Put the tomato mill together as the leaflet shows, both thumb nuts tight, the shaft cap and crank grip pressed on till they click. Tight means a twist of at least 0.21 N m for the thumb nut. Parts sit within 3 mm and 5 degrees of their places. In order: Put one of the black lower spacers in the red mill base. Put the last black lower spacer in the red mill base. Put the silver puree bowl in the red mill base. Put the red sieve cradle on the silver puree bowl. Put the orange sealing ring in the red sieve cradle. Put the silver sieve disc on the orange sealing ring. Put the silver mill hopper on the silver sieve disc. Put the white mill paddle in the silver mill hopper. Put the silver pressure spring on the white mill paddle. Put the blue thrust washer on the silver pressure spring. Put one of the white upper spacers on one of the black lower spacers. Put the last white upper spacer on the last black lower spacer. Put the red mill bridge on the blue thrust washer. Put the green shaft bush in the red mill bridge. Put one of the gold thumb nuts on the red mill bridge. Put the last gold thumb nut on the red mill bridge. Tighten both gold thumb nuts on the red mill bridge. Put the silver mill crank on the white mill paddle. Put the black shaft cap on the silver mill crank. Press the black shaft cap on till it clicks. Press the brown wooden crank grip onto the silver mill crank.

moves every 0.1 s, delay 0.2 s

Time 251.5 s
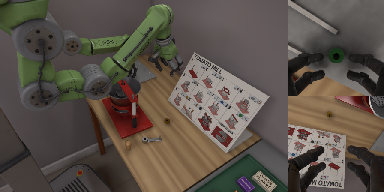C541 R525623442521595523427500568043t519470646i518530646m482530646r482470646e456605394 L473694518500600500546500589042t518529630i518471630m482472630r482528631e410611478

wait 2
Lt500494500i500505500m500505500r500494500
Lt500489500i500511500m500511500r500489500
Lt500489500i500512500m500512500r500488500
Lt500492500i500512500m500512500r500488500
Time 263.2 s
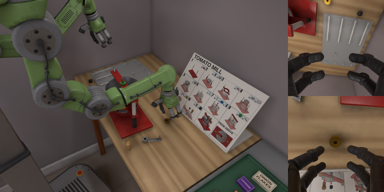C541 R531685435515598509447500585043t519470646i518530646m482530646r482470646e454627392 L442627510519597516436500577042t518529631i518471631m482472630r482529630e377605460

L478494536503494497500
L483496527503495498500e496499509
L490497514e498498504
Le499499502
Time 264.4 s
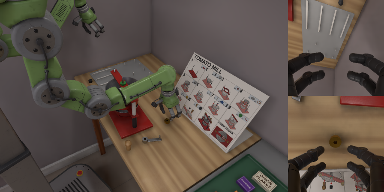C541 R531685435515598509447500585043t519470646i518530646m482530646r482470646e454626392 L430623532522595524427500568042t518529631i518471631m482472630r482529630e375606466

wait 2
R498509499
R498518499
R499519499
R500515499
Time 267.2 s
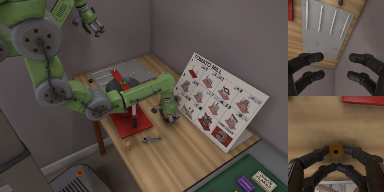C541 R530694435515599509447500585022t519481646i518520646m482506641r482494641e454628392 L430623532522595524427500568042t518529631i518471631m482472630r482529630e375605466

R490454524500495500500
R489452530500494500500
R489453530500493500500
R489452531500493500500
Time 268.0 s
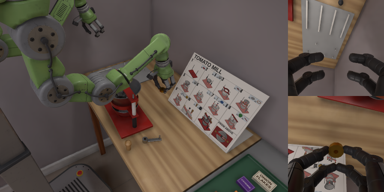C541 R523656456514598511435500576022t519481646i518520646m482506641r482494641e457618400 L430623532522595524427500568042t518529631i518471631m482472630r482529630e375605466

R488455529500494501500
R490462524500495501500
R493470518500496500500
R496483509
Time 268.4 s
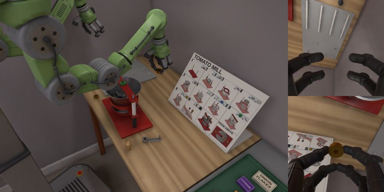C541 R519637469512598512429500570022t519481646i518520646m482506641r482494641e461608409 L430623532522595524427500568042t518529631i518471631m482472630r482529630e375605466

Re501490503
hold
hold
R499499499
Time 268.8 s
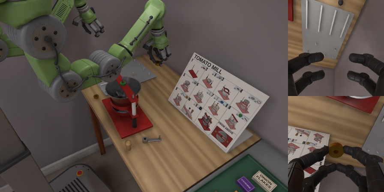C541 R518632473512598512427500568022t519481646i518520646m482506641r482494641e462602413 L430623532522595524427500568042t518529631i518471631m482472630r482529630e375606466

hold
B497500500
B487497500
B473494500
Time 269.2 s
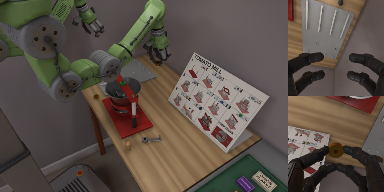C541 R518632473512598513427500568022t519481646i518520646m482506641r482494641e462602413 L430623532522595524427500568042t518529631i518471631m482472630r482529630e375605466

B460491500
B449489500
B442487500
B439487500
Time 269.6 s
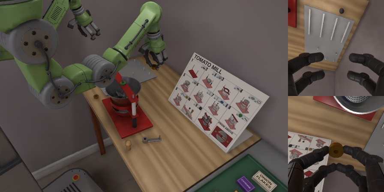C541 R511632463512599512427500568022t519481646i518520646m482506641r482494641e456602404 L424624522522595523427500568042t518529631i518471631m482472630r482529630e369605457

B442488500
B448489500
B457490500
B468493500
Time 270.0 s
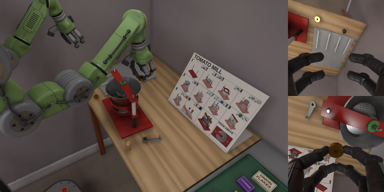C541 R497631438512598513427500568022t519481646i518520646m482506641r482494641e444602382 L409623497522594524427500568042t518529631i518471631m482472630r482529630e356605435

B483497500
hold
hold
hold
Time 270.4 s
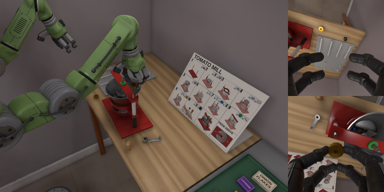C541 R491631428512598513427500568022t519481646i518520646m482506641r482494641e437602370 L404623487522594524427500568042t518529631i518471631m482472630r482529630e349606423

hold
hold
hold
hold
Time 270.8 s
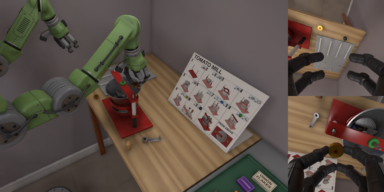C541 R493632431512599512427500568022t519481646i518520646m482506641r482494641e437602370 L405624490522595523427500568042t518529631i518471631m482472630r482529630e349605423

hold
hold
hold
R501506501
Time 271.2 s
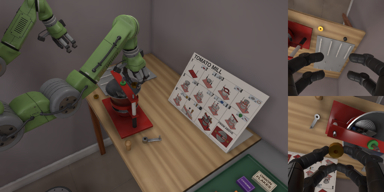C541 R492631429512598513427500568022t519481646i518520646m482506641r482494641e436602370 L404623488522595524427500568042t518529631i518471631m482472630r482529630e349605423

R501510501
R501508499
R499504498
hold
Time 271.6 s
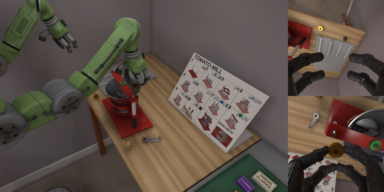C541 R493635430512598513427500568022t519481646i518520646m482506641r482494641e437603370 L404624489522595524427500568042t518529631i518471631m482472630r482529630e349606423

R499500500
hold
hold
hold
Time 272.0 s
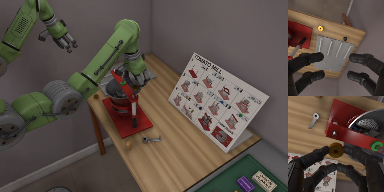C541 R493635430512598513427500568022t519481646i518520646m482506641r482494641e437604370 L404623488522595524427500568042t518529631i518471631m482472630r482529630e349605423

hold
R499499497
R499499497
hold
R499499499
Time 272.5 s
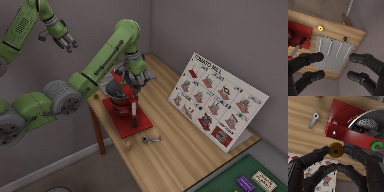C541 R493636430512598513427500568022t519481646i518520646m482506641r482494641e437604370 L404623489522595524427500568042t518529631i518471631m482472630r482529630e349605423

R499499499
hold
R498499497
R495500494499499500500
R492501491
R492503491499500499500
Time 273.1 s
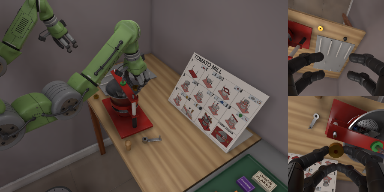C541 R492636429512598513427500568022t519481646i518520646m482506641r482494641e436604369 L404623489522595524427500568042t518529631i518471631m482472630r482529630e349605423

R494504493
R496504495
R497504497
hold
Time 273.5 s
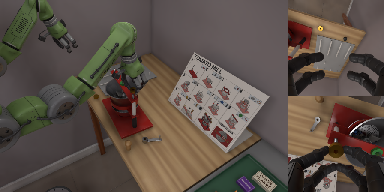C541 R490637426513598512427502568022t519481646i518520646m482506641r482494641e434606367 L404623488522595524427500568042t518529631i518471631m482472630r482529630e349605423

hold
hold
R499500499
hold
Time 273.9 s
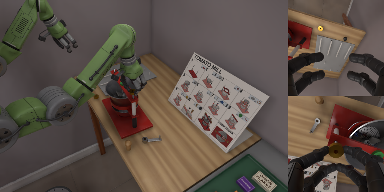C541 R489638426513599511427502568022t519481646i518520646m482506641r482494641e433607366 L404623489522595524427500568042t518529631i518471631m482472630r482529630e349605423

R500501499
R500501499
R500502499
R499502499
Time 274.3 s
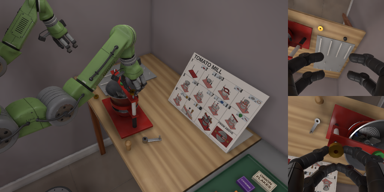C541 R489639426513599511427502568022t519481646i518520646m482506641r482494641e433607366 L404623488522595524427500568042t518529631i518471631m482472630r482529630e349605423

R499503499
R499503499
hold
R499500499
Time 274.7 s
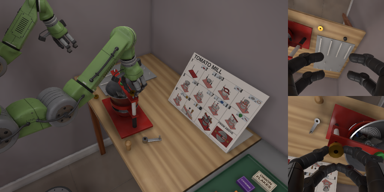C541 R489640426513598511427502568022t519481646i518520646m482506641r482494641e433608366 L404623489522595524427500568042t518529631i518471631m482472630r482529630e349605423

hold
hold
R499501499
R499504499
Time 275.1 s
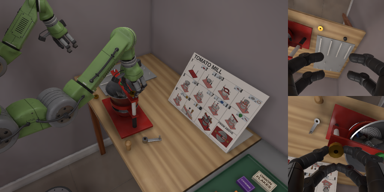C541 R489641426513598511427502568022t519481646i518520646m482506641r482494641e433608366 L404623489522595524427500568042t518529631i518471631m482472630r482529630e349605423

R499505499
R499504499
hold
hold
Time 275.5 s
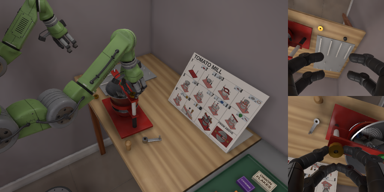C541 R489642426513599511427502568022t518481646i518520646m482506641r482494641e433609366 L404623489522595524427500568042t518529631i518471631m482472630r482529630e349605423

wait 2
Lt500501502i500498502m500498503r500502503
Lt500509508i500489509m500488510r500511510
Lt500523515i500473515m500472516r500527516
Lt500534513i500467513m500466513r500533513
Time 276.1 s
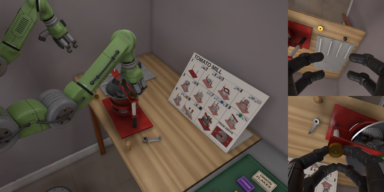C541 R490643426513598512427502568022t518481646i518520646m482506641r482494641e433610366 L404623489522595524427500568043t518530631i518471631m482471631r482530631e349605423

Lt500530507i500472506m500472506r500528506
Lt500519501i500481501m500481500r500519500
Lt500510498
Lt500505499
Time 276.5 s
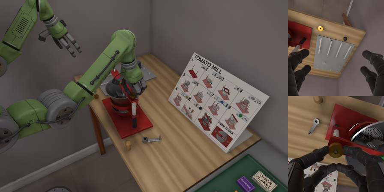C541 R490643426513598512427502568022t518481646i518520646m482506641r482494641e433610366 L404623489522595524427500568112t518564648i518436647m482435647r482565647e349605423

Li500499500r500501500
hold
Rt500513495i500482493m500493497r500507497 L499501499500499500500t500493500i500503500m500504500r500496500
Rt500504499i500495499m500498499r500502499 L502508498500495500500t500487500i500509500m500510500r500490500
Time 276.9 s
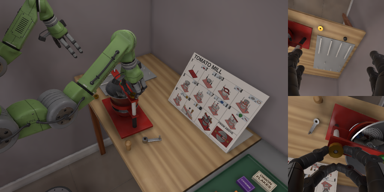C541 R490643426513598512427502568022t518481646i518520646m482506641r482494641e433610365 L404623489522595524427500568126t518574647i518426647m482426646r482574646e349605423

Rt500499500i500501500m500501500r500499500 L505516497499490500500i500511500m500512500r500488500
Rt500499500i500501500m500501500r500499500 L508523497498485501500t500491500i500510500m500512500r500488500
Rt500499500i500501500m500502500r500498500 L510527497498483501500t500494500i500510500m500512500r500488500
Rt500498500i500502500m500502500r500498500 L510527497499482501500t500495500i500510500m500512500r500488500
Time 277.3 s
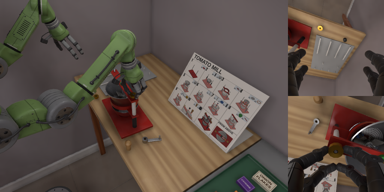C541 R489643426513598512427502568025t518480647i518521647m482507642r482493642e433610366 L406627488520595525422500563112t518563647i518435647m482435647r482565647e350608423

Rt500494500i500506500m500510502r500490502 L510527496499482500500t500496500i500510500m500512500r500488500
Rt500490499i500510499m500517503r500483503 L510528496498483500500t500495500i500510500m500512500r500488500
R499496499t500494500i500506500m500517504r500483504 L509528497498483500500t500493500i500510500m500512500r500488500
R500482497t500497500m500513503r500487503 L509528497498482501500t500492500i500511500m500512500r500488500
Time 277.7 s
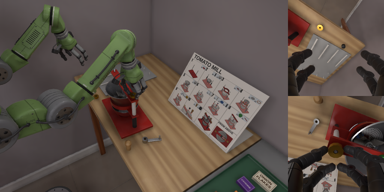C541 R489643426513598511427502568031t518477647i518524647m482511642r482490642e433610366 L410639487512596526408500540092t518555647i518447647m482450647r482550647e353613422

R502469491500501499500 L510528497498482501500t500491500i500511500m500512500r500488500
R508467476502500498500r500496500 L510528497498483500500t500491500i500511500m500505500r500495500
R513473460505500497500m500502500r500498500 L510528496499483499500t500491500i500511500m500505500r500495500
R516478451506500496500 L509527496499482499500t500490500i500505500m500504500r500496500
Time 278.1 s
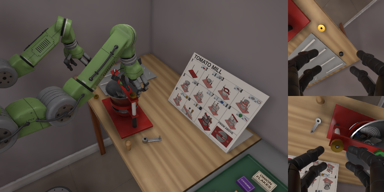C541 R490636424514598512427502568044t518470647i518530647m482528646r482472646e433606366 L414652486503597525401500515070t518546647i518459647m482464647r482536647e357617423

R516482451505500496500 L509527496498482499500t500499500i500502500m500502500r500498500
R515486459504500497500 L510527497498483499500t500496499i500508498m500509498r500491498
R511489470503500497500 L510528498498483499500t500496500i500502500m500501500r500499500
R505494484 L510528498498482499500t500495500
